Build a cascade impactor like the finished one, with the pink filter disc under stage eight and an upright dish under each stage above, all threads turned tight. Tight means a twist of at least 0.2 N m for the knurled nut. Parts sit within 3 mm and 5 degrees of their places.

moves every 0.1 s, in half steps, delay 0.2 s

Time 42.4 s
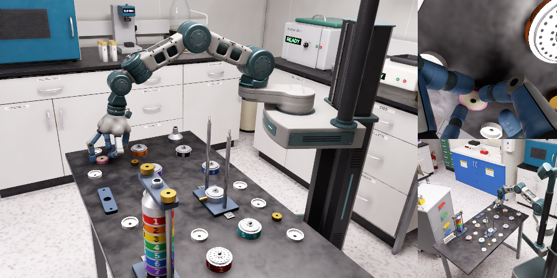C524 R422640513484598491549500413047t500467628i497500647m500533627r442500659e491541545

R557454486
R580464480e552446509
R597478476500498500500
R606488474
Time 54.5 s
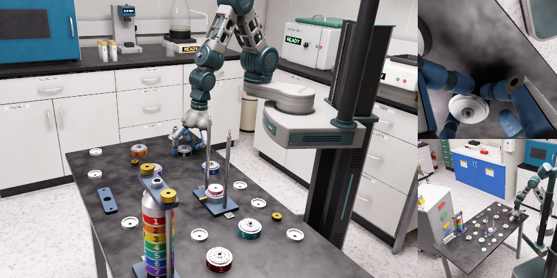C524 R492641534490599495549500413047t500467628i499500649m500533627r427500658e524513559

R500492500
R500480500
R502466499
R511452485
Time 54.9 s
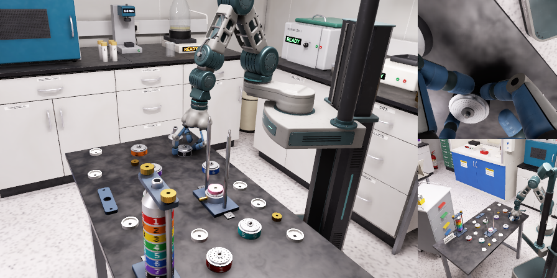C524 R492640534490599495549500413047t500467628i500500649m500533627r427500659e526512560

R524448467
R543458446
R556474430502500499500
R562484419
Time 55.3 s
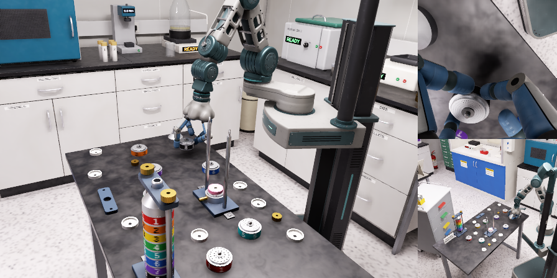C524 R496630529490599494549500413047t500467628i500500649m500533627r427500659e533506562

R565488416
R568488416500500497500
R567486418
R564488415
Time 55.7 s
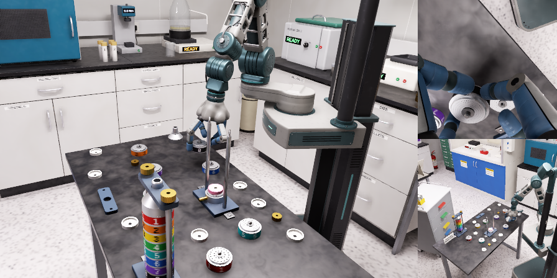C524 R510627512490599495549501413047t500467628i500500649m500533627r427500659e538505553

R561488414
R557492410
R551496408502500499500
R534502404
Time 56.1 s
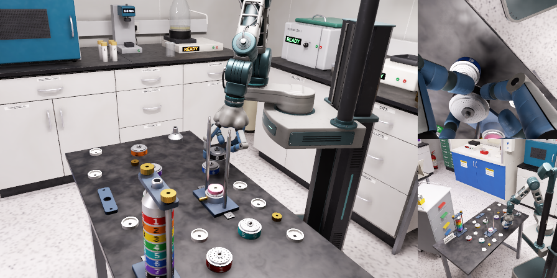C524 R523624494491600496549500413047t500467628i500500649m500533627r427500659e542506542

R517508402e502530431
R500512413499498498500e496532436
R485510429
R467506442
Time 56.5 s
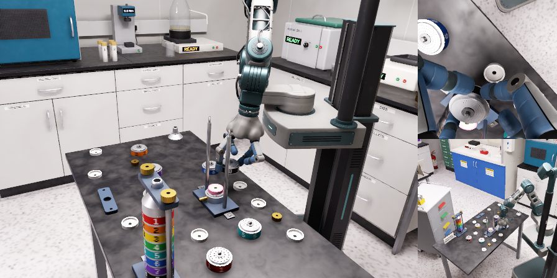C524 R529625473492600497549501413047t500467628i500500649m500533627r427500659e542512526

R454504455
R456500469
R466500479
R480500488
